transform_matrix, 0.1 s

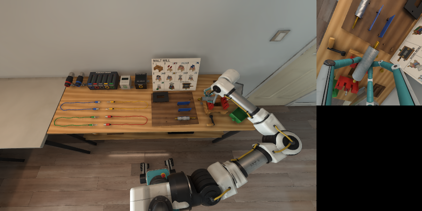R 590 -457 189, 19 -2 -98, 98 -9 20, 17, tips 0 -31 199, 4 6 199, -4 6 199. Base. Camera 152 -19 978, 47 -6 -88, -13 -99 -1
matrix: 0.094 0.976 0.195 0.590 0.996 -0.093 -0.018 -0.457 0.000 0.196 -0.981 0.189; gripper: 0.017; thumb: 0.000 -0.031 0.199; index: 0.004 0.006 0.199; middle: -0.004 0.006 0.199
base: 0.000 0.000 0.000

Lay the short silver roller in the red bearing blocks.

matrix: 0.103 0.964 0.243 0.600 0.995 -0.098 -0.034 -0.519 -0.009 0.245 -0.969 0.193; gripper: 0.027; thumb: 0.000 -0.007 0.192; index: -0.023 -0.014 0.183; middle: 0.023 -0.013 0.184
